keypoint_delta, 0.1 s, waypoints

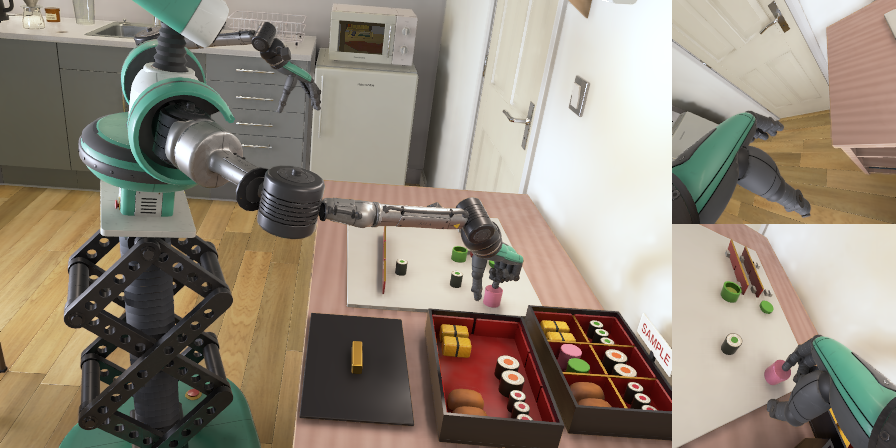R 346 634 1082, 5 100 4, 72 -7 69, 29, tips 15 17 124, 14 77 125, 6 44 74, -10 40 66, -21 39 59. L -72 478 1763, 0 100 0, -88 1 -48, 96, tips 15 12 123, 21 -106 124, 4 -106 125, -13 -107 122, -28 -104 102. Base. Camera 689, 3 43 90, 100 -7 0

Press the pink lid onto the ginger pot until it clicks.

R501522500491499493497501499t500500500i500500500m500500500r500500500l500500500 L503500499499500501499500500 B500500500
